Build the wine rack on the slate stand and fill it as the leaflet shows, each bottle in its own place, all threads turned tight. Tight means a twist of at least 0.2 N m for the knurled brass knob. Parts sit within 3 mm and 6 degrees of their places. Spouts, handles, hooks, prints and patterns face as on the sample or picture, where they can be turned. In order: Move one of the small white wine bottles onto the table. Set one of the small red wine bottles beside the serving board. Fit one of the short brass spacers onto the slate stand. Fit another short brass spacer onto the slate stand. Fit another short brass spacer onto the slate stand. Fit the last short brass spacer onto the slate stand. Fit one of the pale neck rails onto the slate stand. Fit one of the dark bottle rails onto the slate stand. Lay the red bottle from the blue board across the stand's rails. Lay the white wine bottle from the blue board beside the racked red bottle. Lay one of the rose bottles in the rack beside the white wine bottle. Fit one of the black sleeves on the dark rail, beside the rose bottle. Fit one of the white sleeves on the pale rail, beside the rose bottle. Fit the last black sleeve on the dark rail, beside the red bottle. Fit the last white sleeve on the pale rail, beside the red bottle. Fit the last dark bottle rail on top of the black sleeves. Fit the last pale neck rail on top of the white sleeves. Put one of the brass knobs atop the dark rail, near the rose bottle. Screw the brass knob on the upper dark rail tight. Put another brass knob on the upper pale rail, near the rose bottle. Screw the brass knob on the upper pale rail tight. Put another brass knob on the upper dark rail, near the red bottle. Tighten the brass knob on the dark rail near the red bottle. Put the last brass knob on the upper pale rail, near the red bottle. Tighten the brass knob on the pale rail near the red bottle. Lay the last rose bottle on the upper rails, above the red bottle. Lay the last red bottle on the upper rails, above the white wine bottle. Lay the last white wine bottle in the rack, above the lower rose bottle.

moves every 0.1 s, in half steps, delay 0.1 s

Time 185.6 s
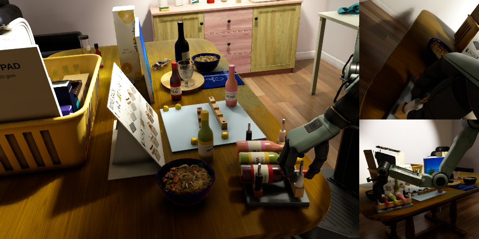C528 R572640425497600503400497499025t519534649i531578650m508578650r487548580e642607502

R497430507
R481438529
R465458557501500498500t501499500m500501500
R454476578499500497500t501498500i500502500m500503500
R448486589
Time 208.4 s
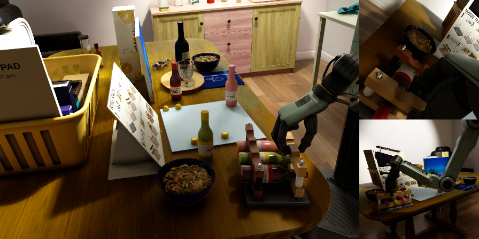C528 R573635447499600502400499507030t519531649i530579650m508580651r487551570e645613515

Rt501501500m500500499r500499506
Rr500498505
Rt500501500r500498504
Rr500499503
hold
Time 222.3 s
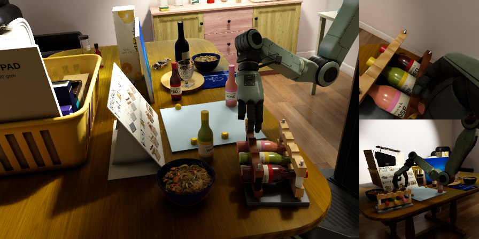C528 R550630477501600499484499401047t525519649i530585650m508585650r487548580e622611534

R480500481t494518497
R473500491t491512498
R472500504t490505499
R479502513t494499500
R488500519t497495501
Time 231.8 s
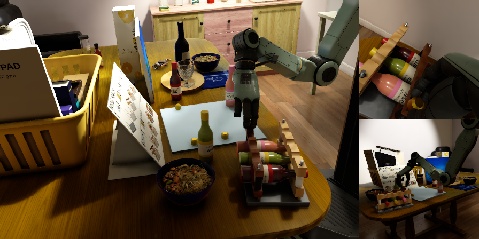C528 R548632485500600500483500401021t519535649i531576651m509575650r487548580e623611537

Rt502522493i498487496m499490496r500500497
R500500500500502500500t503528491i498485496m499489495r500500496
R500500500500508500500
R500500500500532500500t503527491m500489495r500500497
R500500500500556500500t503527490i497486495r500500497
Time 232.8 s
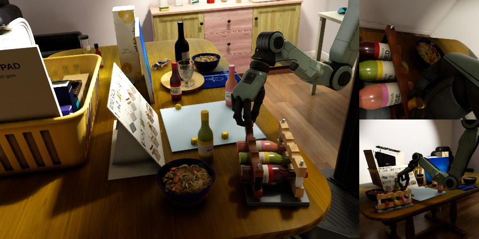C528 R549632485501600500418500442016t517538648i532573650m508574649r487550570e638617537

R501498498502568501500m499484493
R501498498502568501500t507535486i496483494r500501498
R499500497502570501500
R498498499500570500500t507533486i497484494m499485493r500501499
R498498499501570498500
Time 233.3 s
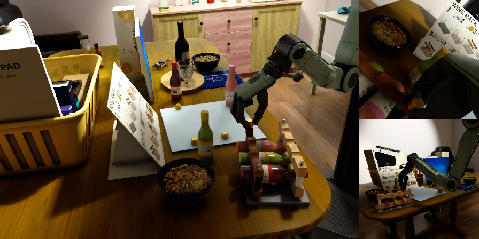C528 R549632485500600499400500506016t518538648i531573650m508574649r487551567e640617531

R499498497501570498500t507532487m499486493
R499498497503568499500
R499498497503568499500
R499498497501566498500i496484494
R498498499501540498500
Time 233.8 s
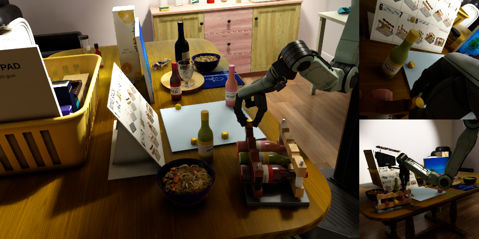C528 R549632484500600500425500566016t518538648i532573650m507574649r487552567e633612520

R498498499501512498500t507533487i496483494
R500498500
Rt508534486m500485493
Rt506526491i498486495m500488495
Rt502509498i499495499m500496499
Rt499500500i500501500m499500500
Rt500500499m500501500
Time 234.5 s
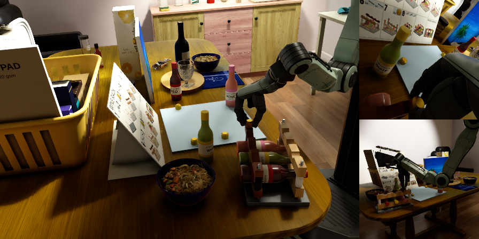C528 R548632484500600500428500569019t517536649i531575650m507575650r487552567e631611518

Rt500500499
Rt501500500i500501500m500501500
Rt501498500i500503500m500503499
Rt501494500i499507499m500507499r500499504
Rt501494500i500507499m501508500r500499506
Rt501496500i500504500m501504501r500499506
R500500500500496500500t501499500m501500500r500499506
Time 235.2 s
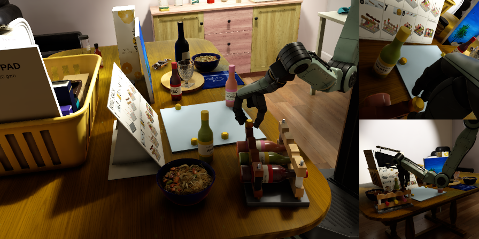C528 R548632484500600500428500569034t518530648i531582650m508583649r487550572e631611518

R500500500500466500500m500498500r500499506
R500500500500434500500m500499500r500499505
R501500503500420500500r500499503
R501498503497418501500t501501500i500498500m500499500
R501498503497420501500t501505500i500495500m500495500
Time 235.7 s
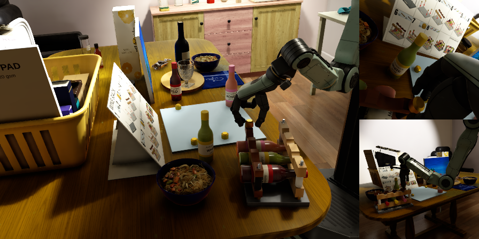C528 R549632484501600501406501534034t519529648i531583650m508582650r487549579e637615525

R499500502499422502500t500508500i500492500m500492500
R499500502499424502500t500510500i500495500m500490500
R499500502498426499500t500503500i500494500m500495500
R500498500498450499500i500497499m500499499
R501500498497480501500t500514495i499488496m500495497r500500498
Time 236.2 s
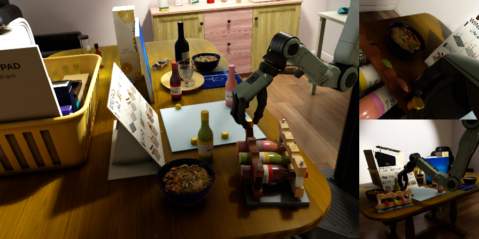C528 R548632485500600501408501462021t520536649i531578651m508574650r487548580e640617535

R503500497498498499500t502528490i498483494m499488494r500500496
R503498497500504500500t503535486i497479493m499486494
R503498497500520500500m499487494r500500496
R502498496498540499500t503534486i497478492m499486494r500500497
R502498496499552497500r500500497
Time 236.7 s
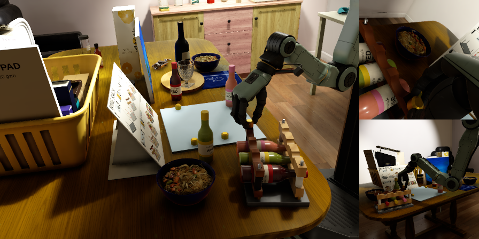C528 R548632485500600500407500464017t519537648i530576650m508572649r487549575e641618535

R502498496501556498500t506534486i498481493r500501497
R502498496500556500500
R500496496500556500500i497483494m500485493r500501497
R499496497500556500500
R499496497500556500500t510533487m500484492r500501497
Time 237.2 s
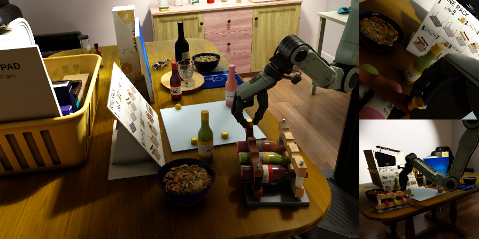C528 R549632485500600500401500515015t515538648i531573650m507572649r487550570e639616529

R499496497500540500500
R499496497500518500500
Rt512533486r500501499
hold
Rt511530489i497485495m500485493
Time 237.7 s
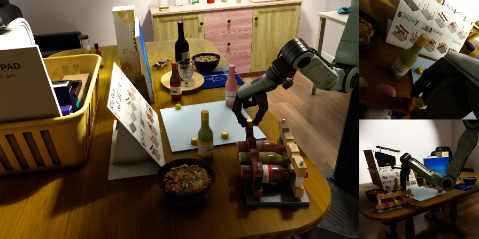C528 R549632485500600500407500537015t516538648i531573650m507572649r487551567e637615526

Rt505514496i499493498m500493497
Rt499500500i500499500m500500501r500499500
Rt499499500i500500499m500501500
Ri499501500
R501498498t501500499m500501499
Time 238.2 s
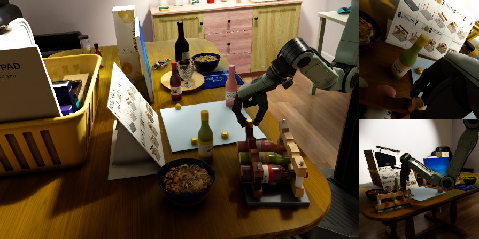C528 R548632485500600500407500537019t515535648i532574650m507574650r487551567e637615526

Rt501499500i500502500m500502500
Rt501495500i500506500m500506500r500500502
Rt503494501i500508500m501508500r500499506
Rt503496501i500505500r500499508
Rm501502501r500499507
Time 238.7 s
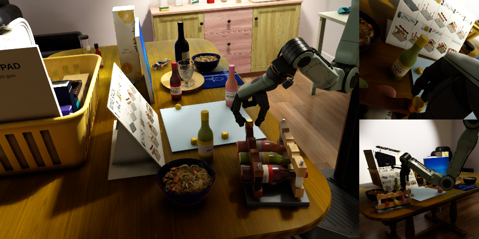C528 R549632484500600500407500538032t517530648i531582650m507582649r487550571e637615525

R500500500501478498500t502500500m501500500r500499506
R500500500501446498500t501502500i500499500r500499505
R501500503500428500500t501506500i499495500m500497500
R500500504499424502500t500509500i499492500m500493500r500500501
R499500502499424502500t500510500i500494500m500490500
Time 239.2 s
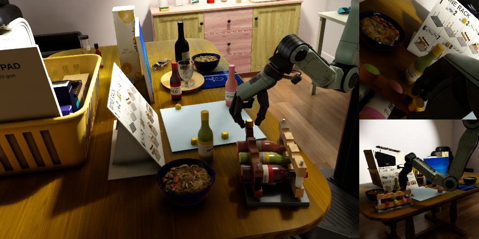C528 R549632485501600501401501490024t519535649i530577650m508579650r487548580e640617533

R499500502498426499500t500499500i500494500m500495500
R499498502498448499500t500502499i500498499m500500499
Rt501517495i499489497m500494497r500500498
R503500497t503531489i498482494m499488495r500500496
R503498497500504500500t504537485i497478492m499486494
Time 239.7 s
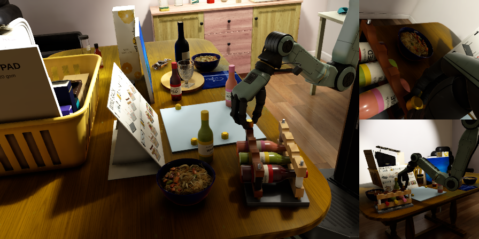C528 R548632485500600501411500454019t520537649i531579651m508572649r487548578e639617536

R502500496500520500500i497477492r500500496
R502500496498540499500i497476491m500487494r500500497
R502498494498552499500i497478492r500500497
R500498494500556500500m499486494r500501497
R500498496500556500500i497482493m499485493r500501497
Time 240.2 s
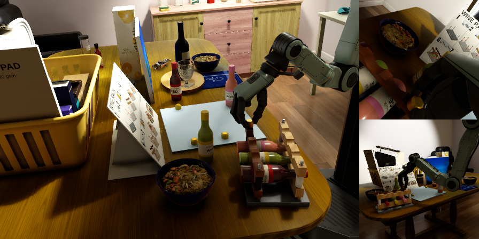C528 R549632485500600500401500489015t515539648i531574650m508573649r487549572e641617533

R500498496500556500500t511535486i497483494r500501497
R499498497501556498500
R499498497501556498500t515535486m499483492r500501498
R501496498500542500500
R501496498t516534486i497485494m499484492r500501498
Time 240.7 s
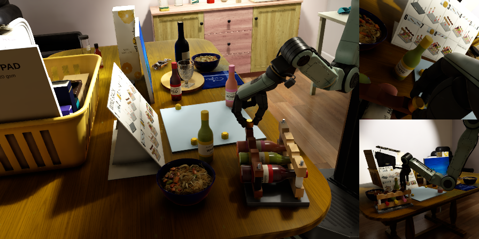C528 R549632485500600500407500536014t512540648i531573650m508573649r487550569e638615526

Rt517533487m499484493r499501499
hold
Rt516529489i497486495m500486494r500501500
Rt507513496i498494498m501494497
Rt499500500i499500500m500501500r501499500
Rt500499500i500501500m500501500r500499500
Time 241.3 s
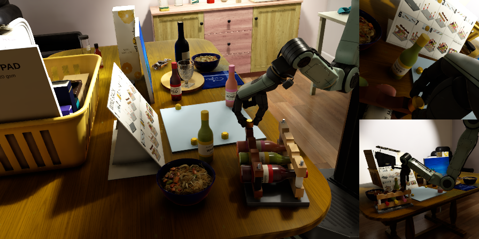C528 R549632485500600500407500537016t512539648i532574650m507574649r487552568e637615526

Rm500501500
Rt501500500i500501500
Rt501499500i500502500m500501500
Rt503494500i499506500m500505500r500499502
Rt506491500i499508500m501510500r500499506
Rt506493501i499505500m501508500r500497507
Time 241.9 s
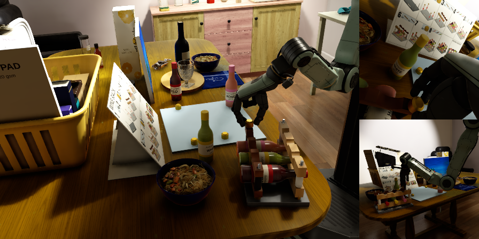C528 R549632484500600500407500537026t513533648i532579650m507579649r486550569e637615525

Rt504498501m501503500r500499507
Rm500499500r500499506
Rt501501500m500498500r500500504
hold
Rt501500500r500500501
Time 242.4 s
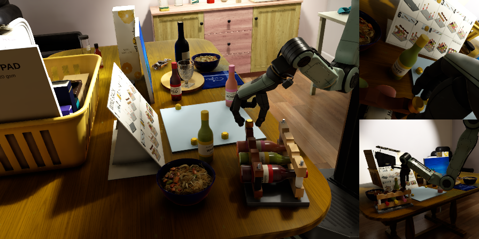C528 R549632484500600500407500537034t519530649i531583650m508583649r486548579e637615525

hold
hold
R500484500
R498468504t500499500i500501500m500501500
R487472525
R475484550
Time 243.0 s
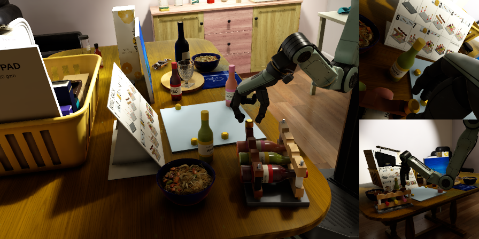C528 R548627487500600500407500538035t519529649i531583650m508584649r486548579e635614525

R466494566
R460502576500502500500
R455508583
R452510588
R452514588
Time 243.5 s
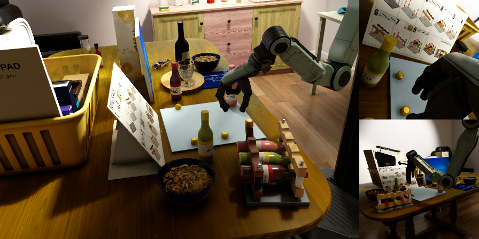C528 R536628508501600499408501538036t519529649i531584650m508584649r486548579e632614533

R451518588
R449518587502502501500
R449518587
R449518587
R449520585
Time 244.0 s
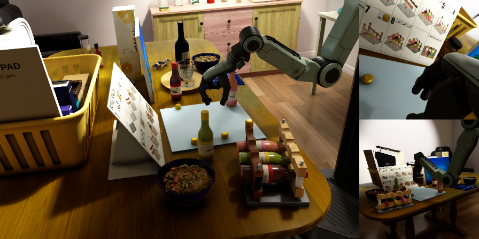C528 R522633533501600500408501539036t519529649i531584650m508584649r486548579e626613541

R451520586
R449520587501502503500
R449520587
R449522585
R449522585
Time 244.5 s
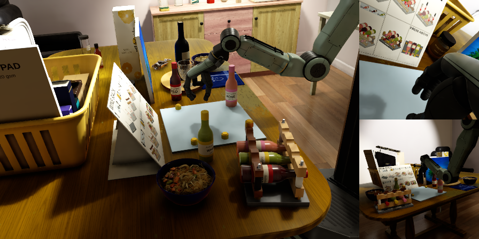C528 R508639557501600500408501539036t519529649i531584650m508584649r486548579e618610549

R449522585501502503500
R449522585
R450524583
R454528574
R461532562502502501500
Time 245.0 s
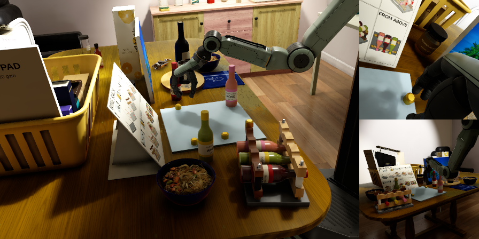C528 R495645579501600500408501540036t519529649i531584650m508584649r486548579e609604557

R475530539
R488526519
R496516505
R498504499499500502500
hold
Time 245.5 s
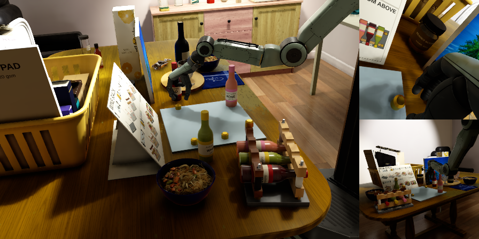C528 R491651586501600500409501541036t519529649i531584650m508584649r486548579e604600562

hold
R495506487
R489514474
R487522473
R490526478
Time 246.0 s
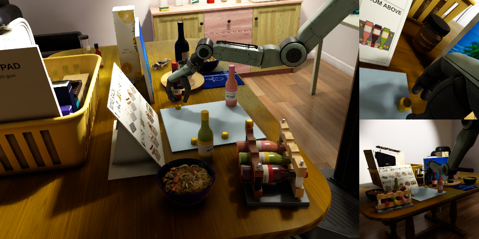C528 R489654583501600500409501541036t519529649i531584650m508584649r486548579e603599561

R494528489
R499524497
R503514499
hold
R500500500
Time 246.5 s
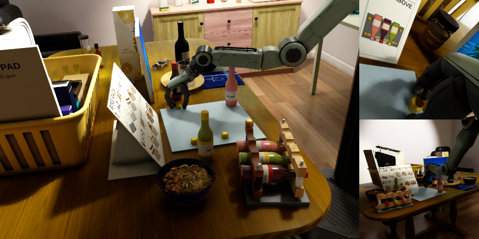C528 R488660581500600500409500541036t519529649i531584650m508584649r486548579e602599559

Rt501502500i500498500m500499500
Rt501506500i500495500m500496500
Ri500495500
Rt500505500i500495500m500496500
Rt500504500i500495500m500496500
Rt500504500i500495500m500496500
